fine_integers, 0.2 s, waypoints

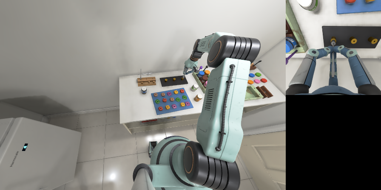R 612 -157 104, 0 0 -100, 37 93 0, 0, tips 0 -8 146, 7 4 147, -8 4 146. Base. Camera 35 211 731, 49 0 -87, 1 -100 0
61180,-15733,10360,5832,30818,-18,25,0,-800,14585,658,403,14660,-758,416,14629,0,0,0

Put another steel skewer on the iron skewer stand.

61180,-15835,9854,5833,30815,-20,0,0,-164,14258,-49,-171,14187,65,-68,14128,4,1,0
